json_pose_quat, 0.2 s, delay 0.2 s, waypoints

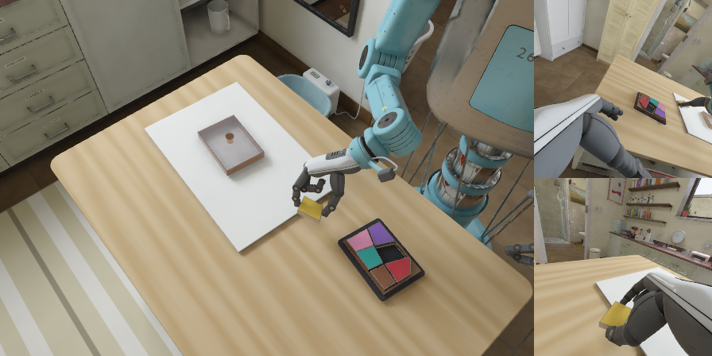R 425 -304 892, 50 -1 -86, 13 -99 8, 27, tips 15 17 124, 15 75 125, 7 44 64. L 308 70 939, -21 -85 -49, -93 2 36, 96, tips 15 12 123, 21 -106 124, 4 -106 125. Base. Camera 879 -169 1667, -50 -26 -82, -46 89 0
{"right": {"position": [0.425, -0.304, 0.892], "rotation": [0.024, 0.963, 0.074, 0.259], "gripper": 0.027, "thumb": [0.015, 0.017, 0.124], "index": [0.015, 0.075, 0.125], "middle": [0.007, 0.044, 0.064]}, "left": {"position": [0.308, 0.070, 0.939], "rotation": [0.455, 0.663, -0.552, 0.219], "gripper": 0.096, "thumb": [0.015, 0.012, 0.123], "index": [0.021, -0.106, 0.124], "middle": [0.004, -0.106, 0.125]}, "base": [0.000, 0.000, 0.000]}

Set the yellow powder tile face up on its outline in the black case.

{"right": {"position": [0.425, -0.236, 0.892], "rotation": [0.002, 0.938, 0.224, 0.266], "gripper": 0.013, "thumb": [0.015, 0.025, 0.123], "index": [0.015, 0.069, 0.125]}, "left": {"position": [0.307, 0.069, 0.939]}}
